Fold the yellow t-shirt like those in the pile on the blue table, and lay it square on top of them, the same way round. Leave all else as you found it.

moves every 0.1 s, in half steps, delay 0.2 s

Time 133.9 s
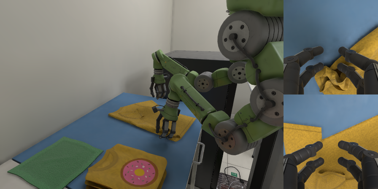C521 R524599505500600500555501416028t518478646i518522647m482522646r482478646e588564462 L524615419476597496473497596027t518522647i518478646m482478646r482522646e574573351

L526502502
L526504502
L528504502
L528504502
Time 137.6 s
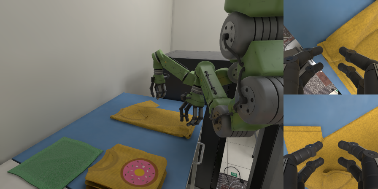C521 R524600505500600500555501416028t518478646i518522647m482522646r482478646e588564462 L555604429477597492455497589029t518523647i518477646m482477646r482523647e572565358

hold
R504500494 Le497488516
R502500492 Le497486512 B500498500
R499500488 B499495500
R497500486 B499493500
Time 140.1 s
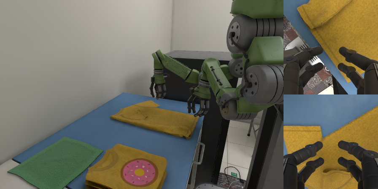C521 R524600504500600500555501416028t518478646i518522647m482522646r482478646e596564478 L571604452477597492455497589029t518523647i518477646m482477646r482523647e587563380

R499498488 B499495500
R501498490 B500496501
hold
hold
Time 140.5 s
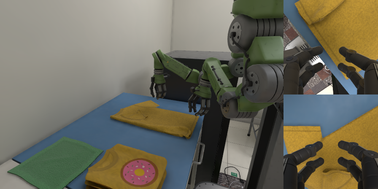C521 R524599504500600500555501416028t518478646i518522647m482522646r482478646e597564480 L572604454477597492455497589029t518523647i518477646m482477646r482523647e589563382

hold
hold
R503500518502500498500 L507500518506490494500
R500502540502502496500e456482527 L512500539511482489500e495504546
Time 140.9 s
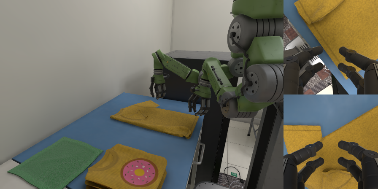C521 R523599504500600500555501416028t518478646i518522647m482522646r482478646e597564480 L572604454478597492455497589029t518523647i518477646m482477646r482523647e589563383

R499504550502502496500e454476531 L513502549513476485500e493502552
R499506548502502496500i500501500m500501500e454480531 L513504547513476485500e491506548
R499510542502500496500e456484529 L513506543513476485500e491516544
R502510540504500496500 L512506539515476485500e490516537
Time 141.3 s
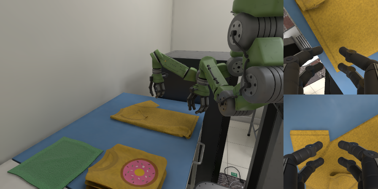C521 R522600512502600502554500416028t518478646i518522647m482522646r482478646e594561483 L574604462486599497443495582029t518523647i518477646m482477646r482523647e589563388

R502510536504502496500 L512506535515478485500
R500514534504502494500 L512508531515478485500
R500516532504502494500 L510510529513476485500
R500518530504500496500t500499500r500499500 L508512527513476485500
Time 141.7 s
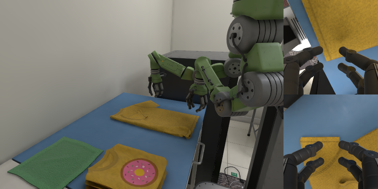C521 R521602521506600503553500415029t518478646i518523647m482523646r482478646e591560487 L576605471497600505430494571029t518523647i518477646m482477646r482523647e589566393

R502518528504500496500 L509512523513476485500
R502518526504502496500 L509514521515478485500
R501520522504502496500 L509516517515478487500
R501522518502502496500 L507516514513478487500
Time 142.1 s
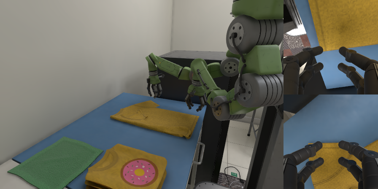C521 R520607528509599506553500415030t518477646i518523647m482523646r482477646e588560490 L578607477506599514418497557029t518523647i518477646m482477646r482523647e588571394

R501526518 L507524512509484491500
R503530518502500498500 L507530510
R503534512 L506538506502498498500
R506534504 L504538502
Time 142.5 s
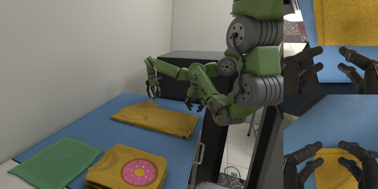C521 R519612533512599507551500414030t518477646i518523647m482523646r482477646e585560493 L579611481512597523411500546029t518523647i518477646m482477646r482523647e587575393

R506522498 L504526498
R506508496
hold
L502502498
